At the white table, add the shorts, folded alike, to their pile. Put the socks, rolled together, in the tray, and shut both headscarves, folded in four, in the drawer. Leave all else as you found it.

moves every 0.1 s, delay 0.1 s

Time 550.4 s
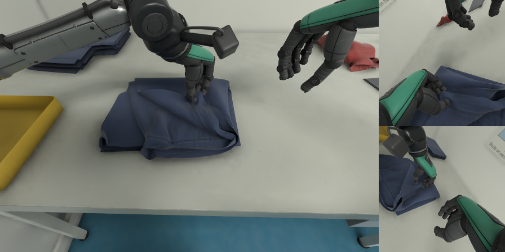C548 R549542317500600500451500587026t514526625i520567625m504567626r487568621l472570609e624516242 L506563332500600500442500418016t515470625i521440626m504438625r488439622l472436609e414532282 E500526

Lt500495500i500507500m500505500r500506500l500505500
Lt500495500i500507500m500505500r500506500l500505500
Lt500494500i500507499m500505500r500506500l500505500
Lt500494500i500508498m500505500r500506500l500505500
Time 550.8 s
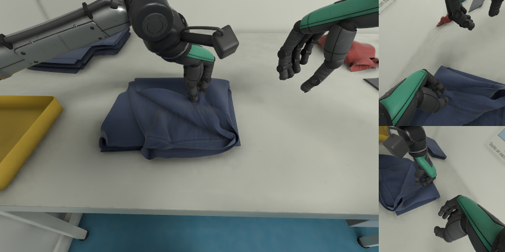C548 R549542317500600500451500587026t514526625i520567625m504567626r487568621l472570609e624516242 L506563332500600500442500418005t515465625i521447626m504444626r488446622l472442609e414532282 E500526

Lt500493499m500506499r500506500l500506500
Lt500492499m500506499l500506500
Lt500495499i499502499m500506499l500505500
Lt501483495i498509497m500503499
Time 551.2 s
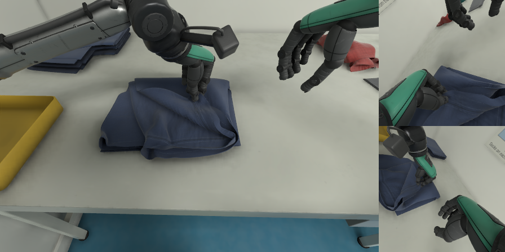C548 R549542317500600500451500587026t514526625i520567625m504567626r487568621l472570609e624516242 L506563332500600500442500418000t515463626i522449626m504450626r488453622l472449609e414532282 E500526

Lt503471488i498516493m501506496
Lt505462481i498520490m501509494
Li499521490m501509495
Lt506464482
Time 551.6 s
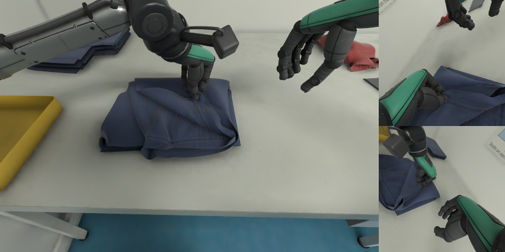C548 R549542317500600500451500587026t514526625i520567625m504567626r487568621l472570609e624516242 L506563332500600500442500418000t513461625i519449626m503450625r488453622l472451609e414532282 E500526

hold
L499496498
L498492497
L496486495
L494482493
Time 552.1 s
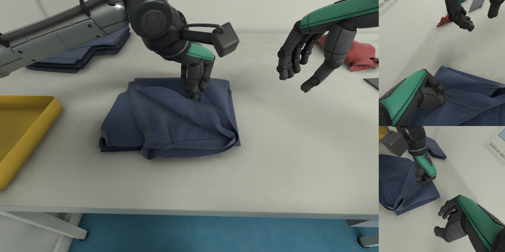C548 R549542317500600500451500587026t514526625i520567625m504567626r487568621l472570609e624516242 L506562332500600500442500418000t515460625i521449626m504450625r488453622l472451609e414532282 E500526

L492482490
L492485486
L491486485
L491486484
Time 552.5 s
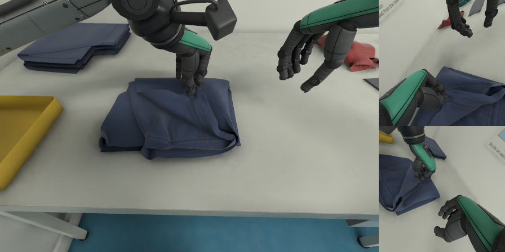C548 R549542317500600500451500587026t514526625i520567625m504567626r487568621l472570609e624516242 L503556328500600500442500418000t515460625i521449626m504450625r488453622l472451609e411530281 E500526

L493489487
L494492490
L497496494
hold
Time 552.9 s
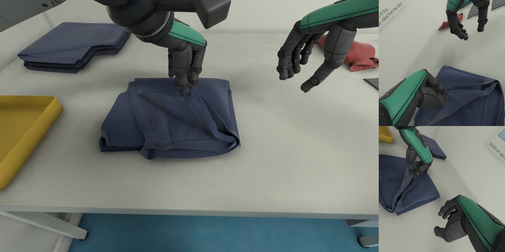C548 R549542317500600500451500587026t514526625i520567625m504567626r487568621l472570609e624516242 L500551323500600500442500418000t515460625i521449626m504450625r488453622l472451609e408528279 E500526

hold
L500499500
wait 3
L498500496
L495500492e492496495
